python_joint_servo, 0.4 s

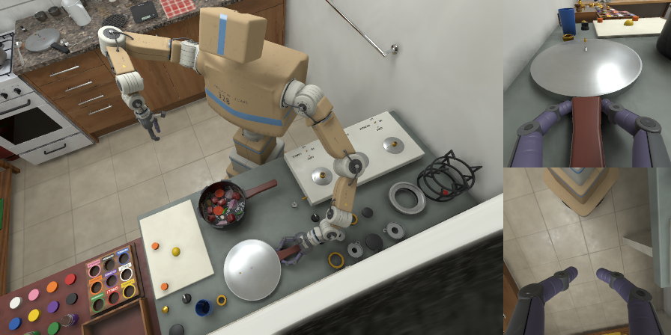R joints 128 46 -121 122 -74 19 123, 338 -311 1015, 0 0 -100, 78 62 0, 25, tips 0 -21 146, 0 20 147. L joints 18 54 -31 60 -30 29 125, 485 434 814, 72 -51 -47, -58 -81 0, 35, tips 0 26 146, 0 -26 146. Torso joints 527. Base. Camera 653 502 1970, -35 -31 -88, -53 84 -8
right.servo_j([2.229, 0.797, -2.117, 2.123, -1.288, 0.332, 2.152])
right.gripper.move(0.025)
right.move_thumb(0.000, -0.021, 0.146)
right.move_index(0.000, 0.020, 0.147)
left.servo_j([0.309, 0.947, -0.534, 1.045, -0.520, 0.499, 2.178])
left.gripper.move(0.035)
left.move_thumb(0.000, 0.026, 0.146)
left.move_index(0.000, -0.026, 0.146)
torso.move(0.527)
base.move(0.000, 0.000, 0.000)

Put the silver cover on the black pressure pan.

right.servo_j([2.230, 0.798, -2.117, 2.125, -1.288, 0.332, 2.153])
right.move_index(0.000, 0.020, 0.146)
left.servo_j([0.192, 1.018, -0.387, 1.212, -0.495, 0.513, 2.253])
left.gripper.move(0.020)
left.move_thumb(0.000, 0.002, 0.137)
left.move_index(0.000, 0.009, 0.131)
